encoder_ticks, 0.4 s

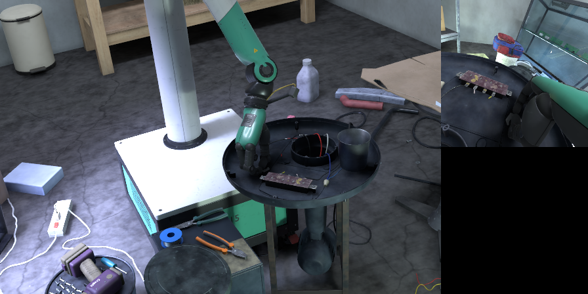R joints -30 6 26 -64 -43 144, 401 40 443, 12 7 -99, 52 -85 1, 0, tips 24 45 133, 28 68 136, 9 54 84. Camera 1606 -486 1303, -81 29 -51, 39 91 -11
1708,2114,2342,1325,1564,3684,0,24,45,133,28,68,136,9,54,84

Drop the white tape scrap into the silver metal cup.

1708,2071,2439,1375,1538,3615,0,25,49,132,28,64,134,9,54,84
